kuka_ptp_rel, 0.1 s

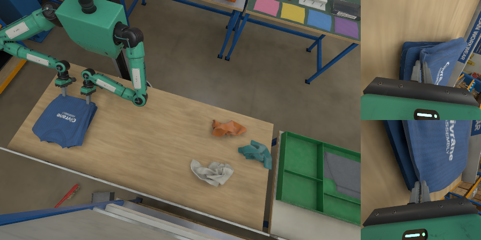R joints 66 52 -113 139 8 -82 12, 421 -197 883, 64 2 -77, 77 1 64, 4. L joints 34 16 -79 124 -4 -107 169, 424 -8 884, 64 2 -76, 76 1 64, 4. Torso joints 696. Base. Camera 844 722 2123, -38 -4 -93, -30 95 8

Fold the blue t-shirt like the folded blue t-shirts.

R: PTP_REL {A1 0.48, A2 -0.06, A3 0.33, A4 0.01, A5 2.53, A6 0.24, A7 -0.56}
R: GRIP(0.0)
L: PTP_REL {A1 -1.01, A2 -0.33, A3 1.52, A4 0.20, A5 1.12, A6 -0.53, A7 -1.10}
L: GRIP(0.0)
